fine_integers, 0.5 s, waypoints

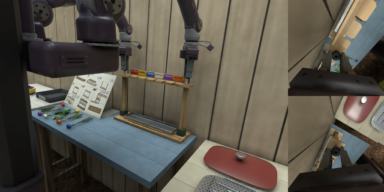R 535 -266 1159, 0 0 -100, -79 -61 0, 28. L 537 144 1148, -1 0 -100, -95 -31 1, 28. Base. Camera -296 -601 1277, 79 56 -26, 59 -81 5
53466,-26623,115873,28203,-13817,-61,2767,53741,14450,114785,25417,-18387,-60,2775,0,0,0

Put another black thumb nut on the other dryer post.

53492,-26611,114742,28241,-13683,52,1783,53718,14454,114796,25418,-18387,-65,1792,20,-25,1
